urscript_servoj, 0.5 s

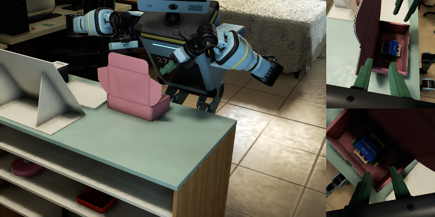R joints 136 25 -76 105 95 -89 24, 497 -23 145, 18 25 -95, 85 -53 3, 34. L joints 124 53 -59 98 118 -82 -42, 536 186 209, 10 -69 -72, -99 0 -14, 30. Torso joints 260. Base. Camera 1739 851 726, -78 -44 -44, -50 86 3
servoj([2.3775, 0.4308, -1.3331, 1.8361, 1.6657, -1.5544, 0.4193]) # right
rq_move(176) # right
servoj([2.1648, 0.9210, -1.0250, 1.7159, 2.0585, -1.4316, -0.7398]) # left
rq_move(185) # left
set_torso([0.260])
set_base([0.000, 0.000, 0.0000])

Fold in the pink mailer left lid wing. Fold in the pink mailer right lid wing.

servoj([2.3363, 0.5625, -1.2368, 1.8773, 1.7024, -1.4995, -0.0165]) # right
rq_move(185) # right
servoj([2.1750, 0.8504, -1.0363, 1.5995, 2.0532, -1.4745, -0.7785]) # left
set_torso([0.259])
